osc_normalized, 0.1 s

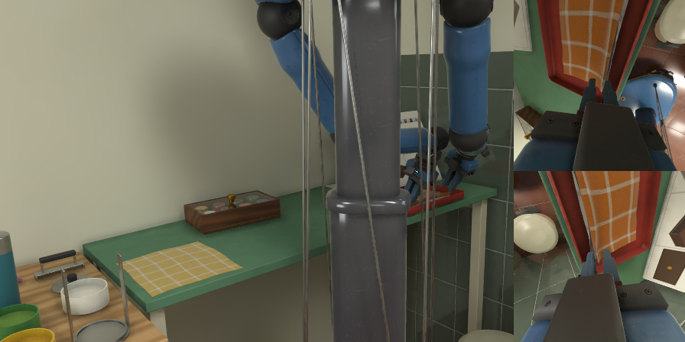R 610 -251 51, 29 32 -90, 60 67 44, 17. L 459 -113 51, 29 31 -90, -61 -67 -43, 16. Base. Camera -1235 -40 537, 94 24 -22, 23 -97 -6

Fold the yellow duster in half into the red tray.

[-0.052, 0.019, 0.060, -0.010, 0.016, -0.035, 0.10, -0.030, 0.035, 0.060, -0.011, 0.017, -0.035, 0.09, 0.000, 0.000, 0.000]
